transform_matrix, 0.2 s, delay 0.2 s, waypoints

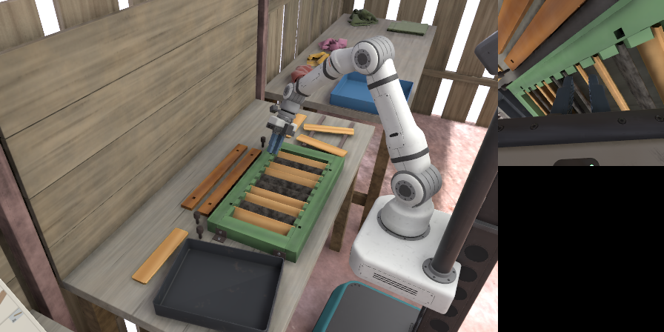R 576 -59 900, 9 52 -85, -40 -77 -51, 19. Base. Camera 13 1078 1733, 41 -70 -58, -86 -52 2
matrix: 0.914 -0.396 0.087 0.576 -0.381 -0.766 0.517 -0.059 -0.139 -0.505 -0.852 0.900; gripper: 0.019
base: 0.000 0.000 0.000

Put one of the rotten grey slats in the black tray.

matrix: 0.992 -0.130 0.002 0.530 -0.102 -0.769 0.631 -0.096 -0.080 -0.626 -0.776 0.899
